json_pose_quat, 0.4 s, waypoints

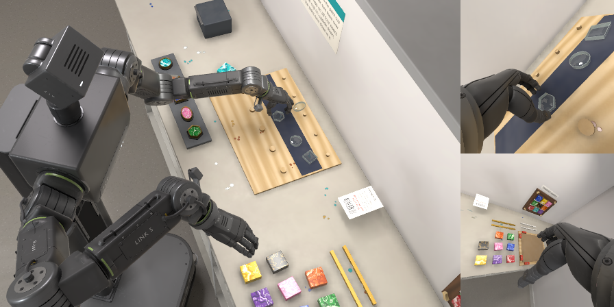R 473 -165 449, 0 0 -100, 100 0 0, 81, tips 13 -10 103, 18 89 104, 3 90 105, -11 90 102, -24 88 86. L 473 485 40, 0 0 -100, -90 -43 0, 45, tips 13 -11 105, 20 -68 105, 5 -68 105, -9 -34 56, -18 -32 50. Base. Camera 598 -602 1531, -14 51 -85, 97 24 -2
{"right": {"position": [0.473, -0.165, 0.449], "rotation": [0.000, -0.708, -0.707, 0.001], "gripper": 0.081, "thumb": [0.013, -0.010, 0.103], "index": [0.018, 0.089, 0.104], "middle": [0.003, 0.090, 0.105], "ring": [-0.011, 0.090, 0.102], "little": [-0.024, 0.088, 0.086]}, "left": {"position": [0.473, 0.485, 0.040], "rotation": [0.000, 0.846, -0.533, 0.000], "gripper": 0.045, "thumb": [0.013, -0.011, 0.105], "index": [0.020, -0.068, 0.105], "middle": [0.005, -0.068, 0.105], "ring": [-0.009, -0.034, 0.056], "little": [-0.018, -0.032, 0.050]}, "base": [0.000, 0.000, 0.000]}

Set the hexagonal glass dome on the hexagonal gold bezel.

{"right": {"rotation": [0.001, -0.708, -0.707, 0.001]}, "left": {"position": [0.474, 0.485, 0.021], "rotation": [-0.003, 0.848, -0.530, 0.002], "gripper": 0.036, "thumb": [0.013, -0.016, 0.105], "index": [0.020, -0.063, 0.105], "middle": [0.005, -0.063, 0.105], "ring": [-0.009, -0.034, 0.055]}}
